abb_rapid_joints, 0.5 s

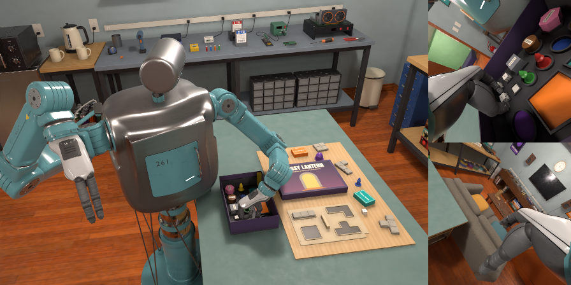R joints 114 45 -50 92 76 -115 38, 489 -287 474, 0 0 -100, 100 0 0, 96, tips 15 -12 123, 21 106 124, 4 106 125. L joints 17 41 -18 120 79 -87 -73, 351 186 22, 18 -9 -98, 32 95 -3, 13, tips 15 -27 124, 16 -67 125, 7 -43 71. Torso joints 308. Base. Camera 1099 -266 958, -76 34 -56, 44 89 -6
T_ROB_R: MoveAbsJ [114.1,45.3,-50.2,92.0,75.6,-114.8,38.5], vmax, fine, tool0;
T_ROB_R: g_MoveTo 96.0;
T_ROB_R: Set_thumb [15.0,-12.0,123.1];
T_ROB_R: Set_index [21.2,105.6,124.3];
T_ROB_R: Set_middle [4.0,106.3,125.3];
T_ROB_L: MoveAbsJ [16.7,41.1,-18.3,119.8,78.8,-87.4,-72.9], vmax, fine, tool0;
T_ROB_L: g_MoveTo 12.9;
T_ROB_L: Set_thumb [14.9,-27.0,123.9];
T_ROB_L: Set_index [15.5,-67.1,125.5];
T_ROB_L: Set_middle [6.6,-42.8,70.7];
Set_torso [307.6];
Set_base [0.0,0.0,0.0];

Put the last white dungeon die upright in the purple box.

T_ROB_L: MoveAbsJ [21.1,42.5,-16.5,123.9,83.2,-91.2,-66.6], vmax, fine, tool0;
T_ROB_L: g_MoveTo 13.1;
T_ROB_L: Set_thumb [15.1,-26.4,124.0];
T_ROB_L: Set_index [15.4,-67.4,124.8];
T_ROB_L: Set_middle [6.6,-42.9,73.9];
Set_base [-0.1,0.0,0.0];
